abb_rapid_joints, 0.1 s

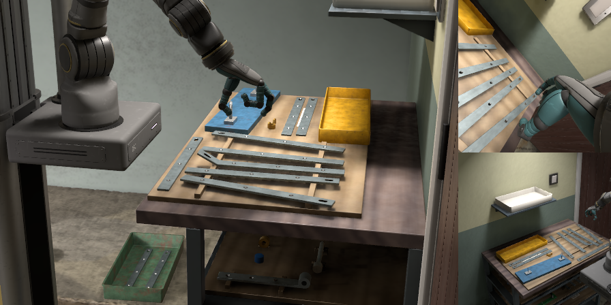R joints 43 11 7 107 37 39 -66, 463 -202 173, 0 0 -100, 100 8 0, 37, tips 13 5 98, 13 73 97, 5 37 62. Torso joints 542. Base. Camera 714 -1591 622, -19 92 -35, 98 20 0
MoveAbsJ [42.7,10.8,6.5,106.6,36.6,39.3,-65.5], vmax, fine, tool0;
g_MoveTo 37.0;
Set_thumb [13.0,5.0,97.5];
Set_index [13.1,72.6,97.0];
Set_middle [5.3,36.6,62.2];
Set_torso [541.7];
Set_base [0.0,0.0,0.0];

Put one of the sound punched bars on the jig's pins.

MoveAbsJ [46.7,19.1,8.6,100.9,40.3,47.0,-83.8], vmax, fine, tool0;
g_MoveTo 23.8;
Set_thumb [13.6,15.8,90.7];
Set_index [13.5,63.2,91.7];
Set_middle [5.4,36.1,62.6];
Set_base [-0.1,-0.1,0.0];
